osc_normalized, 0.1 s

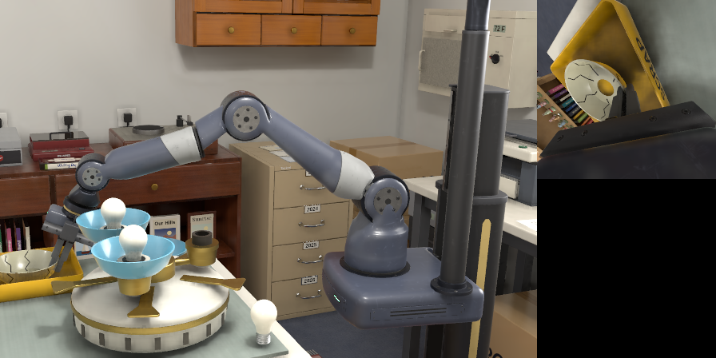R 780 -20 47, 39 -3 -92, -92 2 -39, 4. Base. Camera 609 1423 606, -19 -95 -25, -98 19 2

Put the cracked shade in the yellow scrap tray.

[-0.001, 0.000, -0.006, 0.000, 0.000, 0.000, 1.00, 0.000, 0.000, 0.000]
